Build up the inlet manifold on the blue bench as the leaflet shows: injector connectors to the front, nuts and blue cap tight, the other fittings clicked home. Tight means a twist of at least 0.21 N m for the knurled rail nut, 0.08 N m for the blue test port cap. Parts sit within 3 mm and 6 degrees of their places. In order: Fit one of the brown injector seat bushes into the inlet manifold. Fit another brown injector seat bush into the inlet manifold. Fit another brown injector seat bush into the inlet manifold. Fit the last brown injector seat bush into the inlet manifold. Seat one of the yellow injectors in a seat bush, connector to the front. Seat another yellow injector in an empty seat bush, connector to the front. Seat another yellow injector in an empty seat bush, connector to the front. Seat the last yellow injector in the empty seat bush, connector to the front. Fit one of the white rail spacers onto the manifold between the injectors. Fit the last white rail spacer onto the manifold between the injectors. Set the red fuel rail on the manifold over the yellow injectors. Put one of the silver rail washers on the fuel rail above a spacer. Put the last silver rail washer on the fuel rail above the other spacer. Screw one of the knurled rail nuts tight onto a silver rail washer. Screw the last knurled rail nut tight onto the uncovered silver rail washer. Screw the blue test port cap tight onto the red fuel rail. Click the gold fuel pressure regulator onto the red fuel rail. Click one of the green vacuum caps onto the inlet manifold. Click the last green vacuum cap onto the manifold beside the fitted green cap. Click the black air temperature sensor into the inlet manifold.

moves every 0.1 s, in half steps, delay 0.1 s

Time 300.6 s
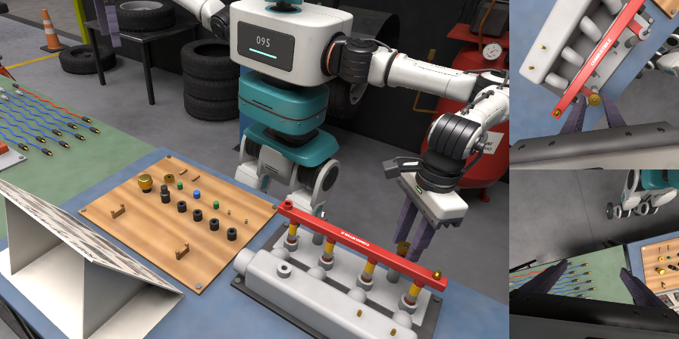C536 R391586533500600500556500417128e418553594 L585634371500600500480500598038e634573428

hold
L500500500
hold
hold
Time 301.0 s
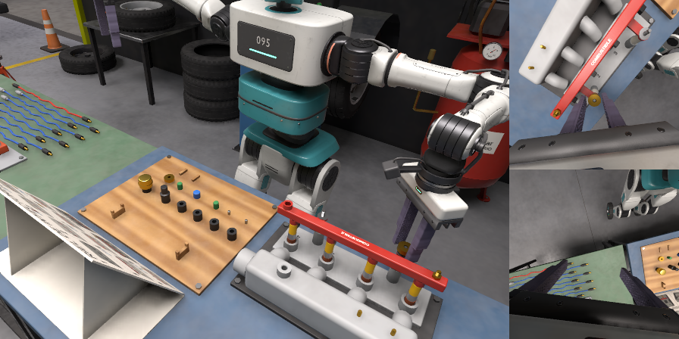C536 R391586533500600500556500417128e418553594 L585634371500600500480500598028e634573428

hold
L500500498500508500500
L500500498500546500500
L500500498500588500500
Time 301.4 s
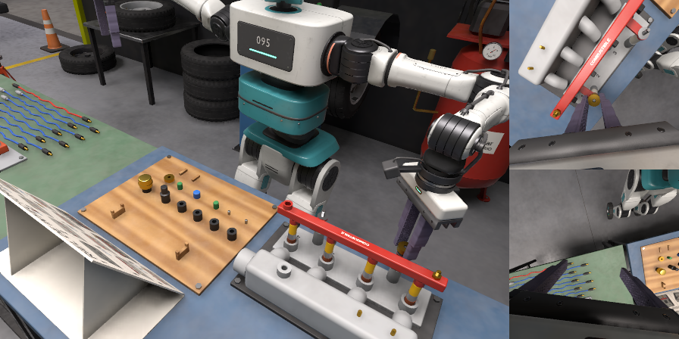C536 R391586533500600500556500417128e418553594 L585634371500600500486500599027e634573427

L500500498500608500500
L500500498500610500500
L500498498500610500500
Re500498500 L500498498500610500500e500506500
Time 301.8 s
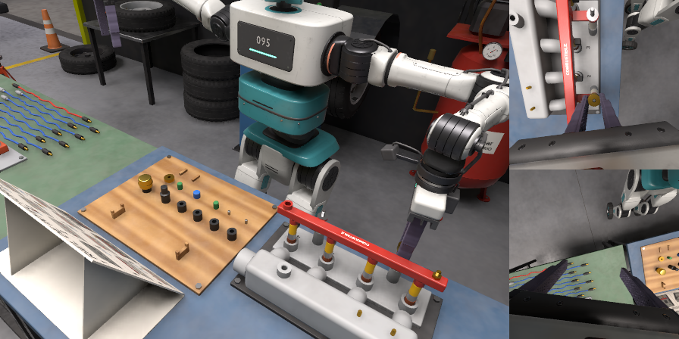C536 R391586533500600500556500417128e418553594 L585635371500600500569500573027e634573428

L500498498500612500500
L500498498500612500500
L500498498500610500500
L500498498500610500500
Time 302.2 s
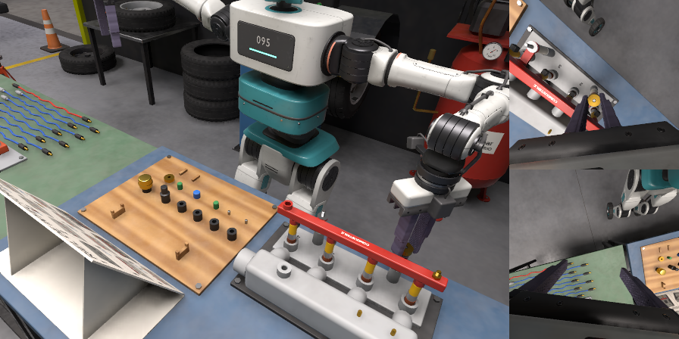C536 R391586533500600500556500417128e418553594 L585635371500600500600500508027e634573428

L500498498500610500500
L500498498500610500500
L500498498500612500500
L500498498500612500500
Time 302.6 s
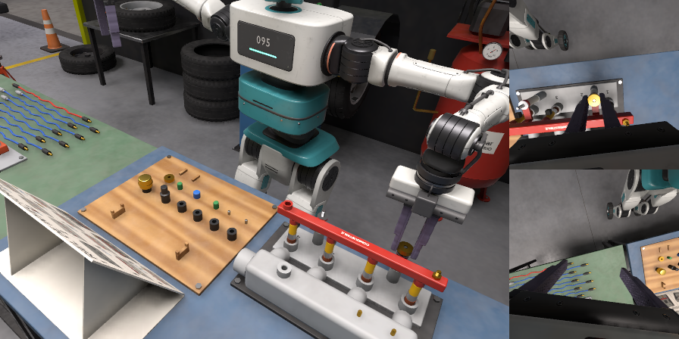C536 R391586533500600500556500417128e418553594 L585635371500600500565500424027e634573428

L500498498500610500500e502504498
L500498498500610500500
L500498498500610500500
L500498498500610500500
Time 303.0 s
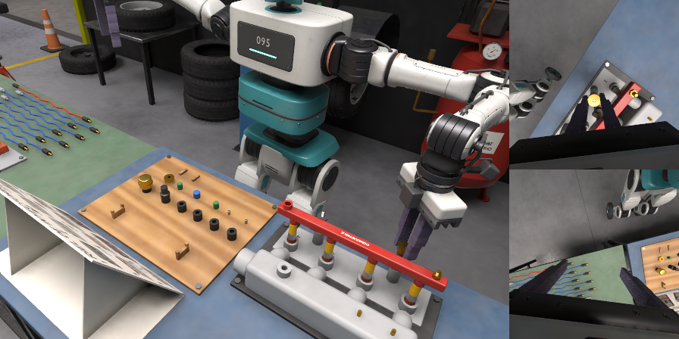C536 R391586533500600500556500417128e418553594 L585635371500600500498500400027e634573428

L500498498500610500500
L500498498500610500500
L500498498500610500500
Re500500502 L500498498500610500500e498506498
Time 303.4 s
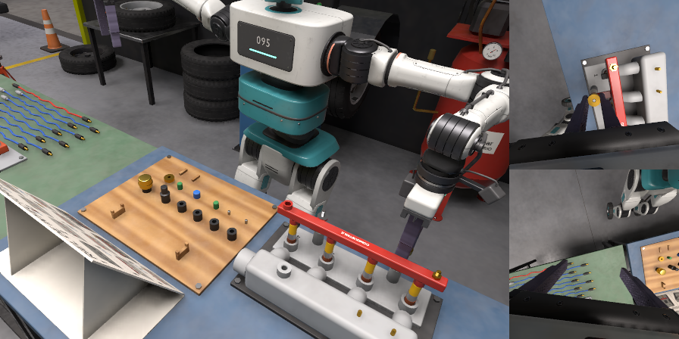C536 R391586533500600500556500417128e418553594 L585635371500600500425500434027e634573428

L500498498500610500500
L500498498500610500500
L500498498500610500500
L500498498500602500500
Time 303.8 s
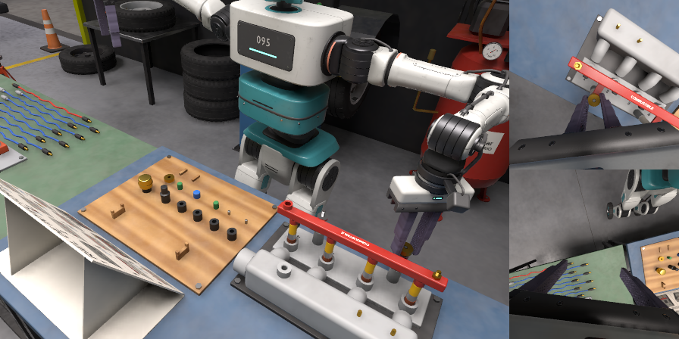C536 R391586533500600500556500417128e418553594 L585635371500600500403500522027e634573428

L500498498500564500500
hold
L500498498500504500500
hold
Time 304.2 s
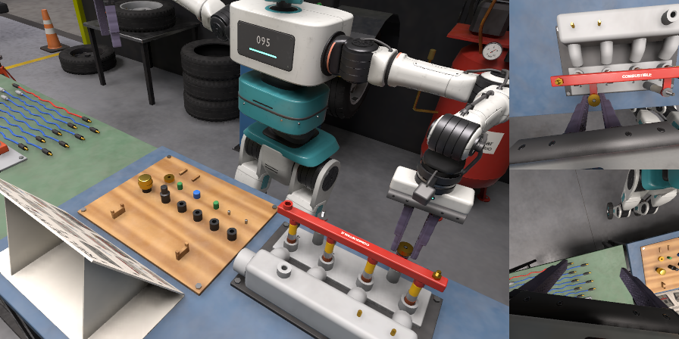C536 R391586533500600500556500417128e418553594 L585635371500600500413500549027e634573428

hold
L500498498500498500511
hold
hold
L500498500
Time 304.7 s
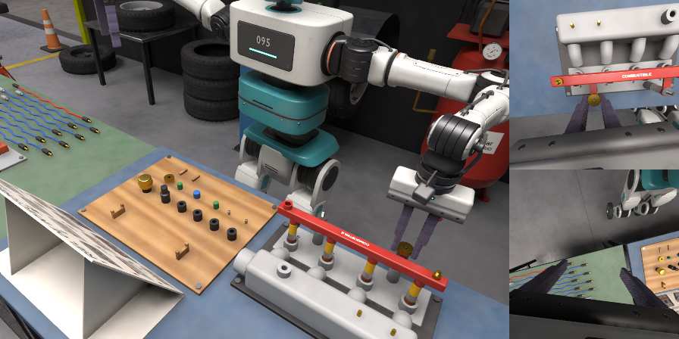C536 R391586533500600500556500417128e418553594 L585634371500600500413500549038e634573428

L500500502500492500500
L500500502500454500500
L500500500500412500500
L500500500500394500500
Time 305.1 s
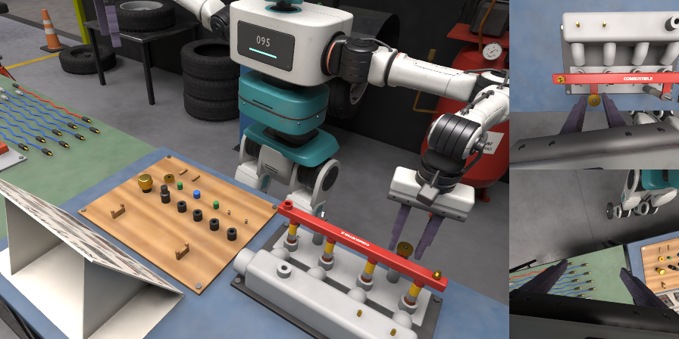C536 R391586533500600500556500417128e418553594 L585634371500600500404500527038e634573428

L500500500500390500500
L500500500500390500500e502504498
L500500500500390500500
L500500500500390500500
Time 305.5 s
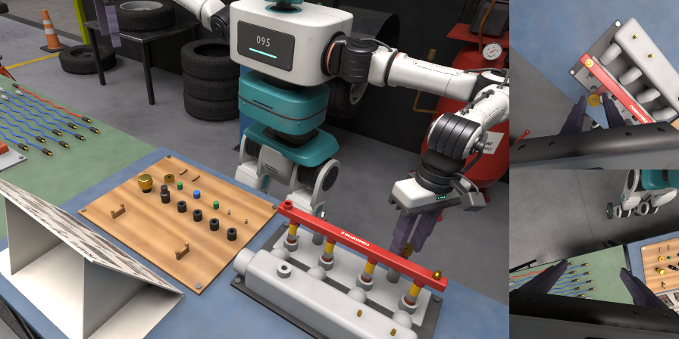C536 R391586533500600500556500417128e418553594 L585634371500600500422500438038e634573428

L500500500502390500500
L500500500500392500500
L500500500500392500500
L500500500500390500500
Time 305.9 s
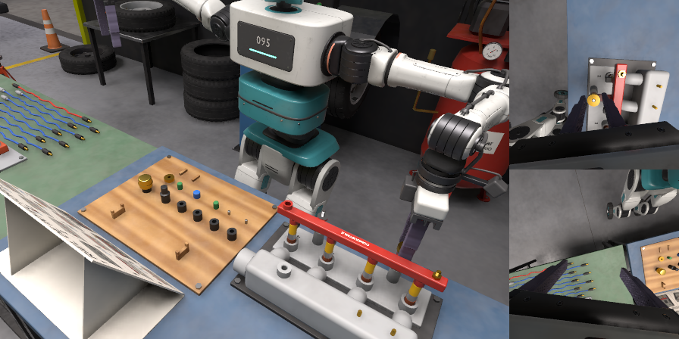C536 R391586533500600500556500417128e418553594 L585634371500600500482500402038e634573428

L500500500500390500500e500506498
Re502494502 L500500500500390500500
L500500500500390500500e502502498
L500500500500390500500
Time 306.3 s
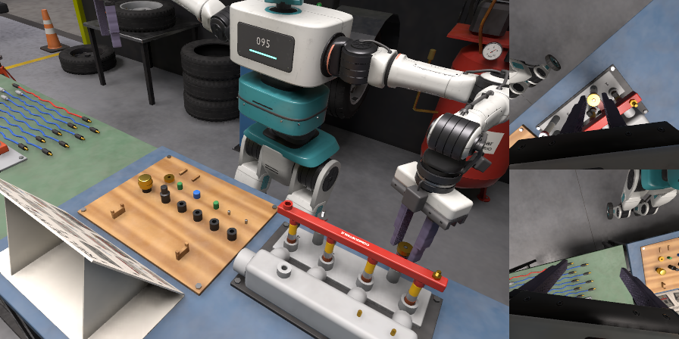C536 R391586533500600500556500417128e419552594 L585634371500600500570500428038e634573428

L500500500500392500500
L500500500500392500500
L500500500500390502500
L500500500500390502500
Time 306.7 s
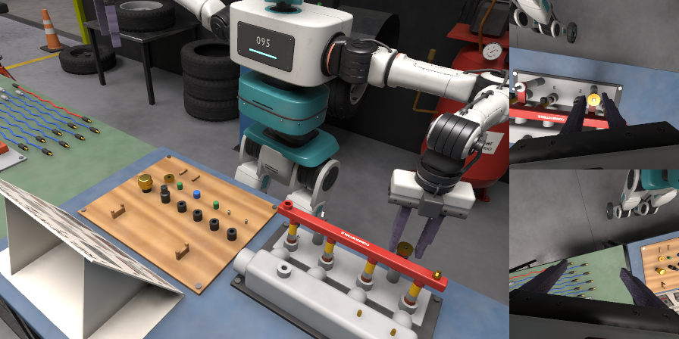C536 R391586533500600500556500417128e419552594 L585634371500600500600500503038e634573428

L500500500500390500500
L500500500500390500500
Re500500502 L500500500500390500500e500506500
L500500500500390500500
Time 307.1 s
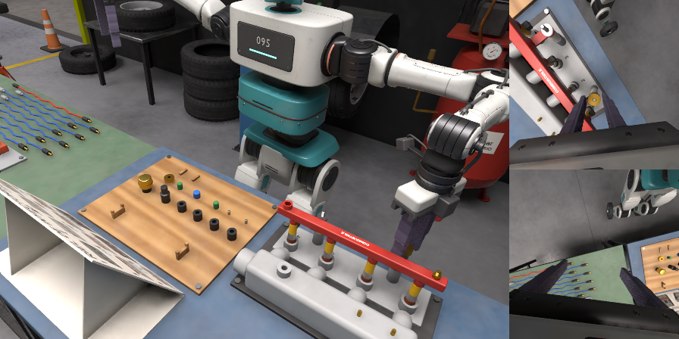C536 R391586533500600500556500417128e419552594 L585635371500600500565500576038e634573428

L498500500500392500500
L500502502500392500500
L500500500500398500500
L500498500500436500500
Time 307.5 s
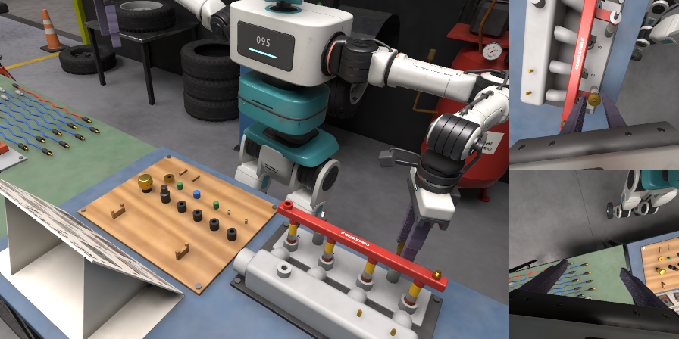C536 R391586533500600500556500417128e419552594 L585635371500600500489500599038e634573427

L500500500500478500500
L500500500
L500500500500500500462
hold
hold
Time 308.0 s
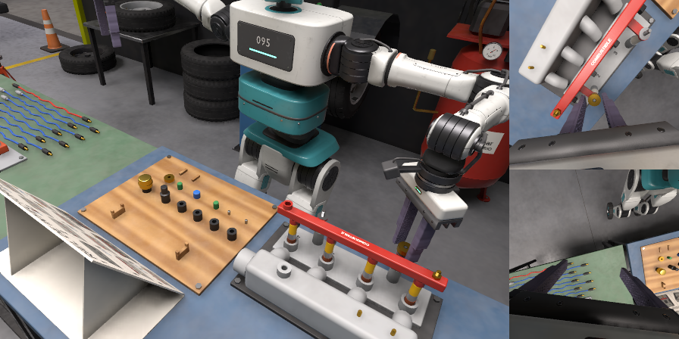C536 R391586533500600500556500417128e419552594 L585634371500600500479500598038e634573427

hold
hold
hold
L500500498498508500500
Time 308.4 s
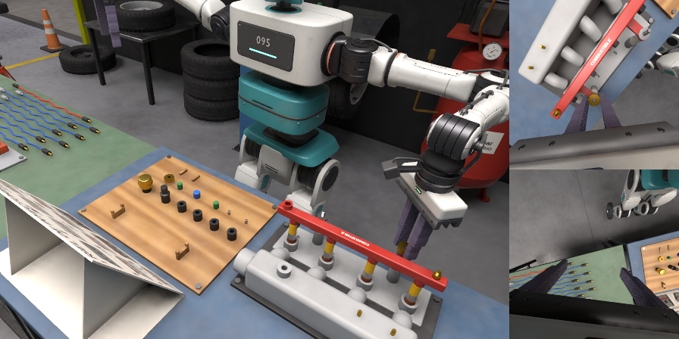C536 R391586533500600500556500417128e419552594 L585634371500600500480500598027e634573427

L500500498500548500500
L500500498500588500500
L500500498500606502500
L500500498500610502500
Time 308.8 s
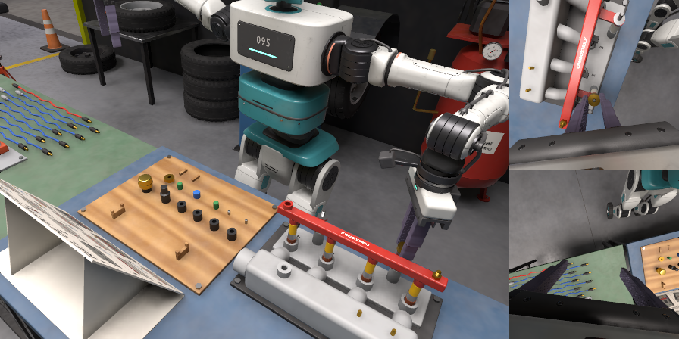C536 R391586533500600500556500417128e419552594 L585634371500600500534500594027e634573427

L500500498500610500500
L500500498500610500500e502506498
L500500498500610500500
L500500498500610500500
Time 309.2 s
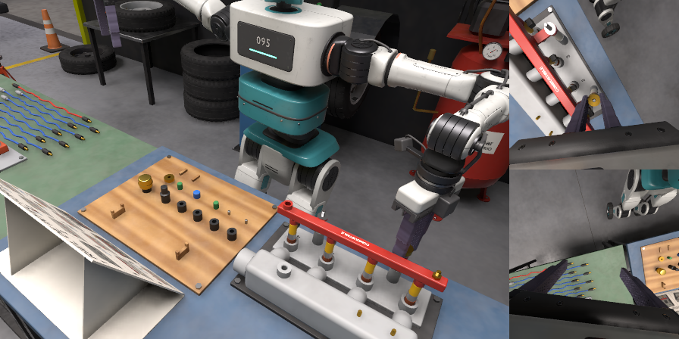C536 R391586533500600500556500417128e419553594 L585634371500600500592500538027e634573428

L500500498500610500500
L500500498500610500500
L500500498500610500500
L500500498500610500500
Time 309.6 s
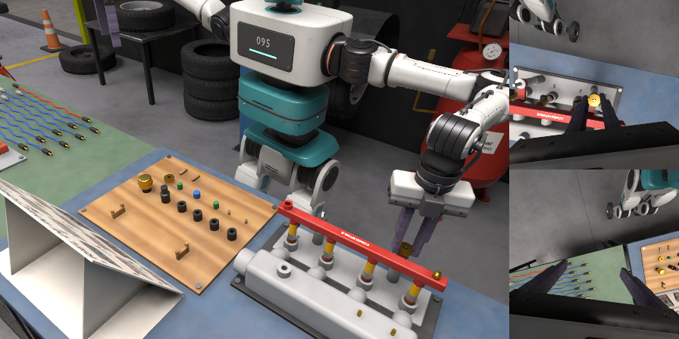C536 R391586533500600500556500417128e419552594 L585635371500600500586500448027e634573428

L500500498500610500500
L500498498500612500500
Re498500500 L500498498500612500500e500506498
L500498498500610500500
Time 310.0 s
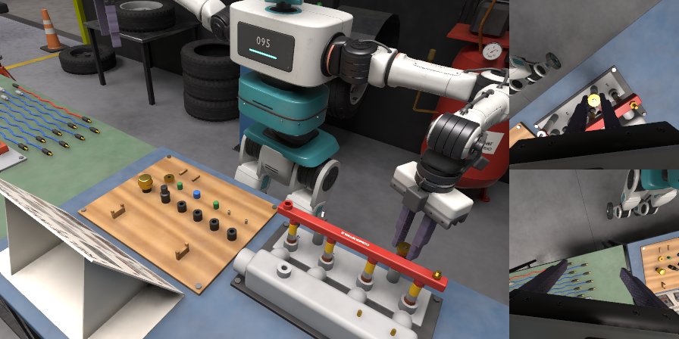C536 R391586533500600500556500417128e419552594 L585635371500600500528500404027e634573428

L500498498500610500500
L500498498500610500500
L500498498500608500500
L500498498500608500500
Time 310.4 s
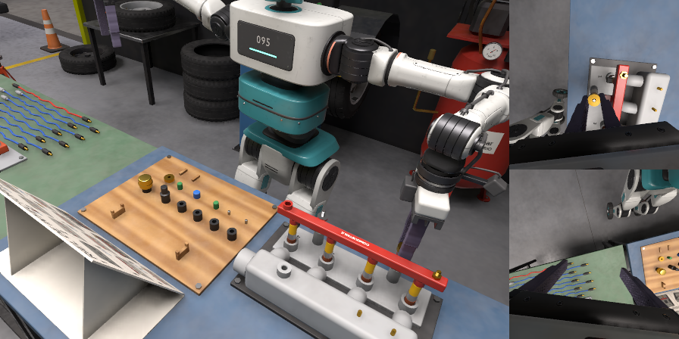C536 R391586533500600500556500417128e419552594 L585635371500600500440500420027e634573428

L500498498500610500500
L500498498500610500500
L500498498500610500500
L500498498500610500500e500504498
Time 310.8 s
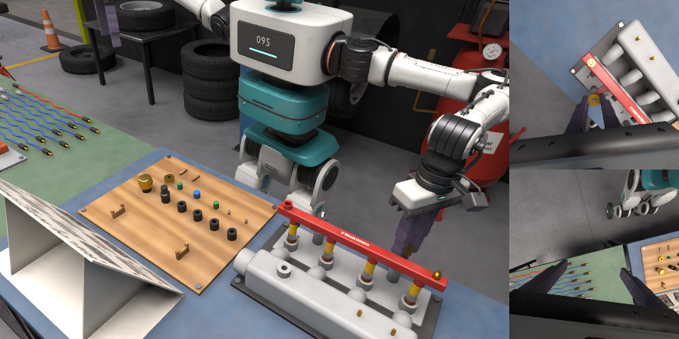C536 R391586533500600500556500417128e419552594 L585635371500600500402500481027e634573428

L500498498500610500500
L500498498500602500500
L500498498500564500500
hold
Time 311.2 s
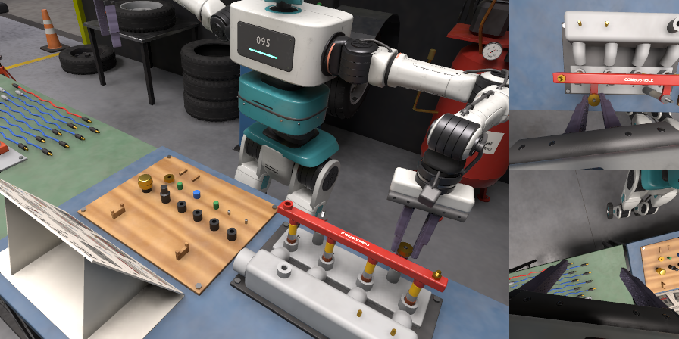C536 R391586533500600500556500417128e419553594 L585635371500600500412500548027e634573428

hold
hold
L500498498500500500511
hold
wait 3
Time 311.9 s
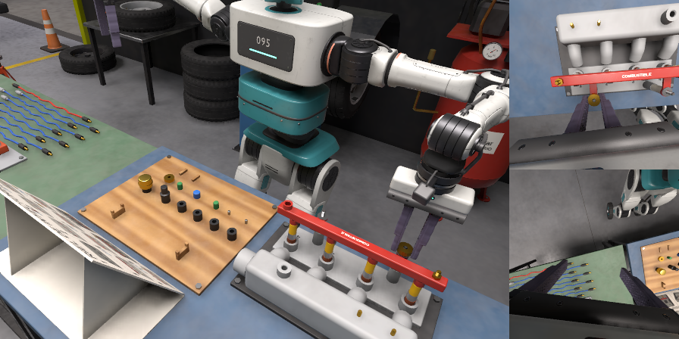C536 R391586533500600500556500417128e419553594 L585634371500600500413500549038e634573428

hold
L500500502500476500500
L500500502500434500500
L500500500500406500500
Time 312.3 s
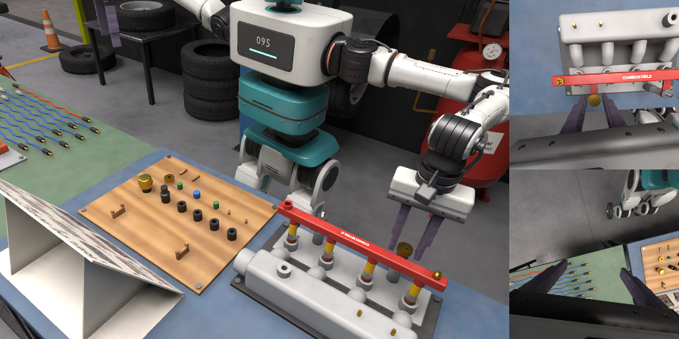C536 R391586533500600500556500417128e419553594 L585634371500600500407500536038e634573428

L500500500500398500500
Re500500502 L500500500500396500500e500506498
L500500500500396500500
L500500500500398500500
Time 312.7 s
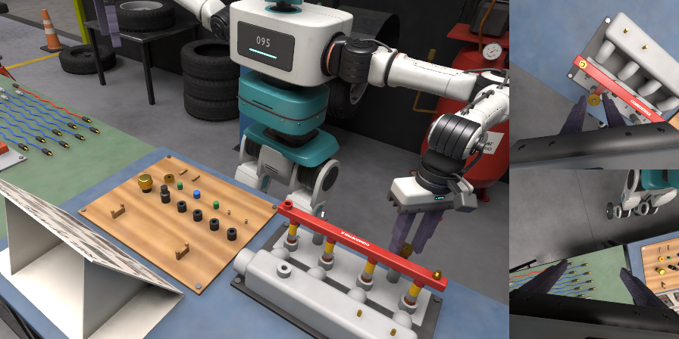C536 R391586533500600500556500417128e419553594 L585634371500600500408500460038e634573428

L500502500502398500500
L500500500500398500500
L500500500500396500500
L500500500500396500500
